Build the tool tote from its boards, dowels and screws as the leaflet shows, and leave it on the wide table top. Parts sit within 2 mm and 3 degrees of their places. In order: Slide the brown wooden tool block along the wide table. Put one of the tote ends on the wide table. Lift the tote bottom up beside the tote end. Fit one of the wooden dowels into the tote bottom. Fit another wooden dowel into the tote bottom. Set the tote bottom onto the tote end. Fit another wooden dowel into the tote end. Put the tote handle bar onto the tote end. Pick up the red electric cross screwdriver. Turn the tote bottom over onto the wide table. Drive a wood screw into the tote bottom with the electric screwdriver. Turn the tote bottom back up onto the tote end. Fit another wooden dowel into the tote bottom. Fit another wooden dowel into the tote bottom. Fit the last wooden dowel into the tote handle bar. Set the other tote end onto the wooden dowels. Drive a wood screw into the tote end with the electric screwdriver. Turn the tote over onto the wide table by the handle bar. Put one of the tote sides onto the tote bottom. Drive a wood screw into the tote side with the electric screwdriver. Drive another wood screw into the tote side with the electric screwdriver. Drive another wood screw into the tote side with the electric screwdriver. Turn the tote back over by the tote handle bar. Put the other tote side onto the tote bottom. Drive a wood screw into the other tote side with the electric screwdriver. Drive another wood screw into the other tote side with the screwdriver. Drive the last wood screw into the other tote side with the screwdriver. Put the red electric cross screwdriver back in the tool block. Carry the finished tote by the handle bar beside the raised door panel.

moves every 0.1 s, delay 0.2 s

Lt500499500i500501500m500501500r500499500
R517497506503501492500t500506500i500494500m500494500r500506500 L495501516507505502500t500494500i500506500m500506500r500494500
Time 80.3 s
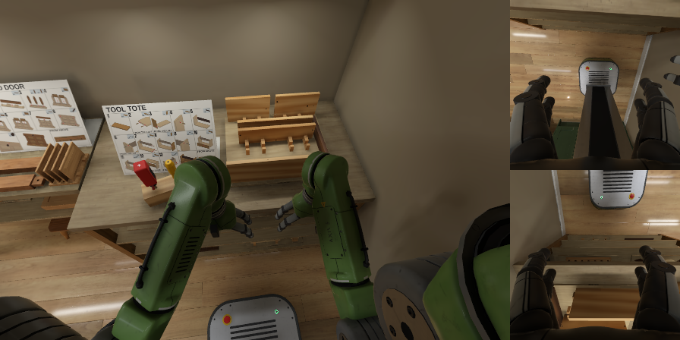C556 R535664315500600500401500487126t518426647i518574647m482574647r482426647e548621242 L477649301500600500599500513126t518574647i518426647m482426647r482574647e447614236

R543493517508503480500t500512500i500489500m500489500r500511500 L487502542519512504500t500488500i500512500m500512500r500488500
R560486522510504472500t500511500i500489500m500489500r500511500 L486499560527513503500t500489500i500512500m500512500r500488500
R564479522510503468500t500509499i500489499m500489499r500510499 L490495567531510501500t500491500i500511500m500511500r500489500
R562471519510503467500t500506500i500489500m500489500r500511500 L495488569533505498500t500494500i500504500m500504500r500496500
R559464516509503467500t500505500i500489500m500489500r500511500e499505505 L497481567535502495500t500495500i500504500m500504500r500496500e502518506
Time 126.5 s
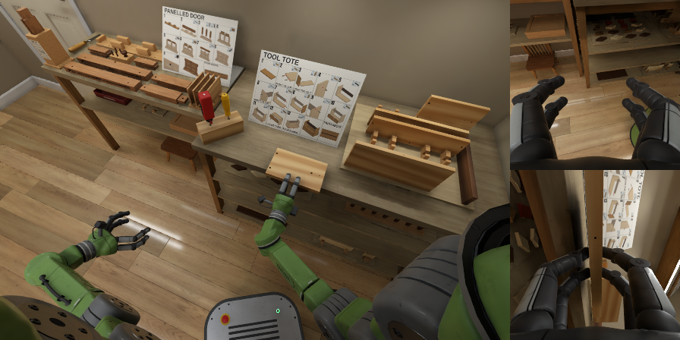C556 R535690364539499592499400500009t518488645i518513646m482512646r482488646e545647252 L393700324546557568582500443090t519553646i518447647m482447647r482553646e428635249

hold
hold
R501501499
hold
R501499499500500500500
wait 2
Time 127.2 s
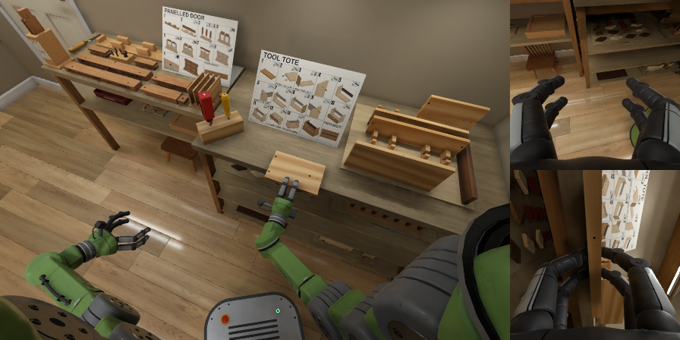C556 R535695364538499592499400499009t518488645i518512646m482512646r482488646e543647256 L393700324547557568582500443090t519553646i518447647m482447647r482553646e427635249

hold
R501500500t500527484i500458469m500458469r500541472 L512496504503510506500t500498500i500501500m500501500r500498500
R501502499499500501500t500512494i500479490m500479490r500519491 L524493509506521512500t500492500i500507500m500507500r500492500
Rt500499500i500500501m500500501r500500501 L529492511508526514500t500488500i500512500m500512500r500487500
R500502498t500499500i500501500m500501500r500499500 L529492511508526514500t500490500i500512500m500512500r500487500
R497502491t500499500i500501500m500501500r500499500 L528492511508526514500t500494500i500512500m500512500r500488500
R494501481t500498500i500501499m500501499r500498499 L529492511508526514500t500496500i500512500m500512500r500488500
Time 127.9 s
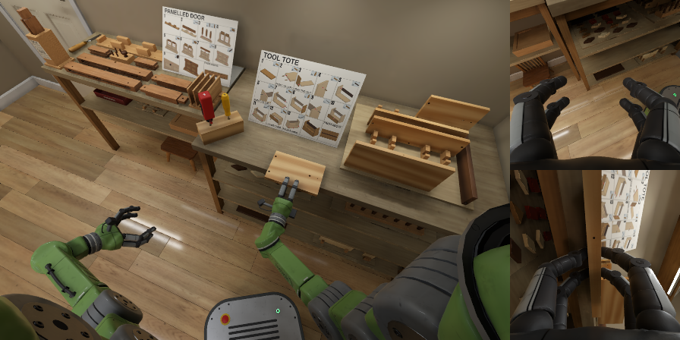C556 R535695364538500592500400500011t518486645i518513646m482513646r482487646e544647256 L401698327554559560565515426078t519546646i518453647m482453647r482547646e429634251

R492498470t500495500i500503499m500503499r500495500 L528491511508526514500t500496500i500512500m500512500r500488500
R493493464501502501500t500490501i500510499m500510499r500489500 L529491510508526514500t500492500i500512500m500512500r500488500
R507479471501509507500i500510500m500510500 L529491510508526514500t500488500i500512500m500512500r500489500
R524466482501517514500t500494501 L529491511508525514500t500488500i500506500m500506500r500495500
R534460489502521518500i500503501m500503501 L529491511508525514500t500488500i500505500m500505500r500495500
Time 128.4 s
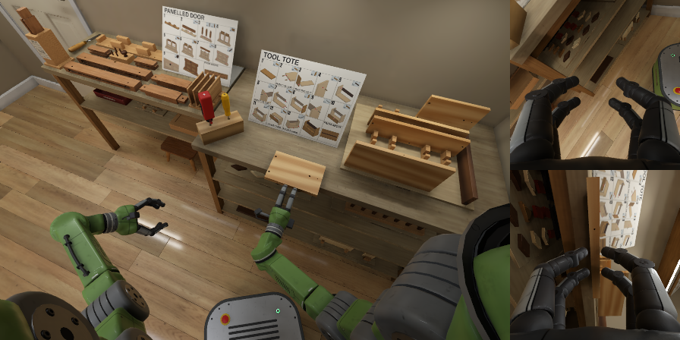C556 R531694353539500592501400500022t518481646i518519646m482519646r482481646e548647249 L417695332562568541517539409051t519537646i518470647m482470647r482529646e432634254

R537460492502522519500 L529491511507525513500t500496499i500508498m500508498r500492498
R540463492502524519500t500499500 L529491511508526512500t500485495i500526490m500526490r500474491
R543469491502525519500 L528492511509527510500t500499500i500502500m500502500r500499500
R544476491502525520500 L528492511509528509500t500488497i500512496m500512496r500488496
R544482491502525520500 L529492511509528508500t500505503i500486505m500486505r500513505
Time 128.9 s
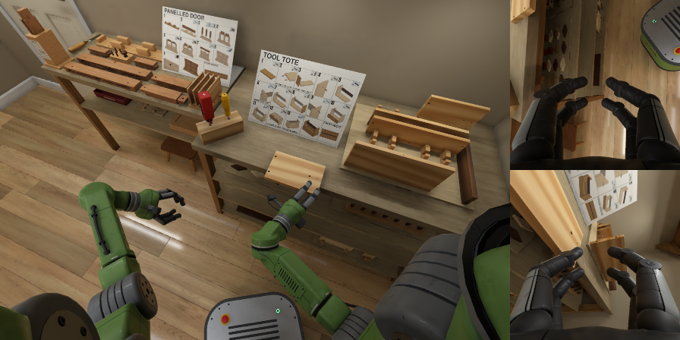C556 R548676346566515574530405493035t518475646i518526647m482526647r482474646e553645242 L432691338558578523464549421020t519521645i518485644m482486645r482514644e436633259

R545490491502525520500 L529491511508527507500i500490503m500490503r500510503
R545498491501525520500 L529492510508527507500
R545504491501525520500 L529492510509528507500
R542506491502523519500 L529492510509528507500
R528504494502515512500 L529492511509528508500
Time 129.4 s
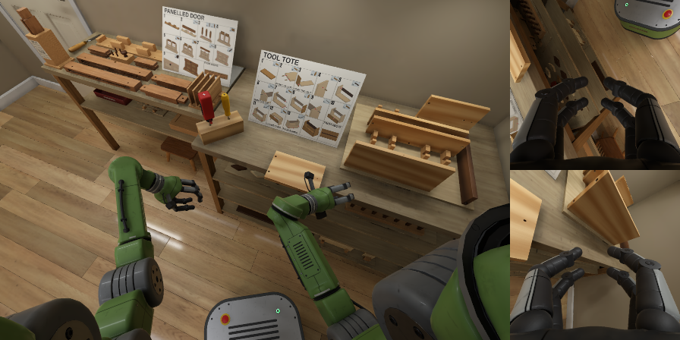C556 R572670340581541541555421472036t518474646i518526647m482526647r482474646e550644242 L447687343553584507425551458023t519520647i518481646m482481647r482519646e439631266

L529491510509528508500
R502499499500502501500 L529491510509528507500
L529492510509527507500
L529492510508527507500
L529492510508528507500
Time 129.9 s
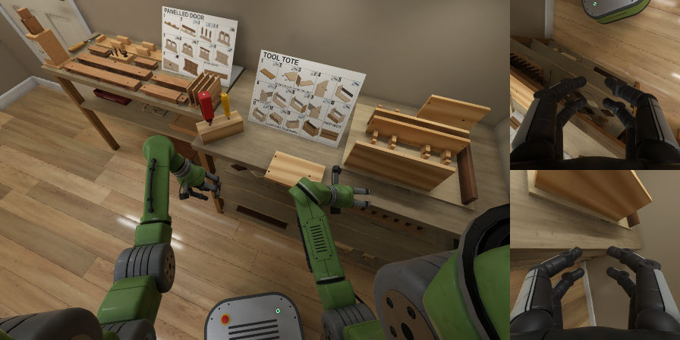C556 R583672337579556524560432458036t518474646i518526647m482526647r482474646e547643246 L462683349541591496410541511026t519521647i518479647m482480647r482521647e444629274

L529491510507529506500
L529492509507529505500
L530491510507529505500
L530492509506529505500
L529492510506529505500
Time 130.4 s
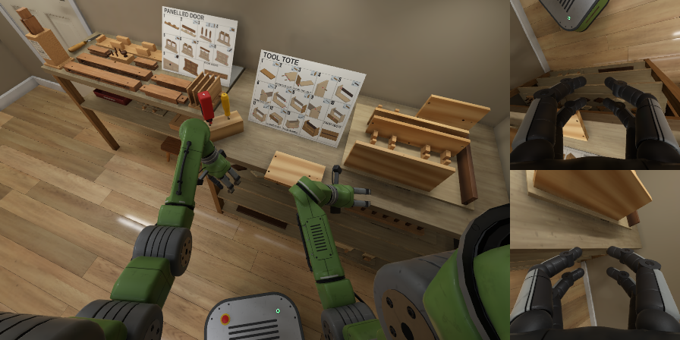C556 R583672337579556524560432457036t518474646i518526647m482526647r482474646e547643246 L477679354527596491425526560026t519521647i518479647m482479647r482521647e453625283

L529492510506529505500
L529491509506528505500
L529491509507528504500
L529492509507529504500
L529492509507529505500
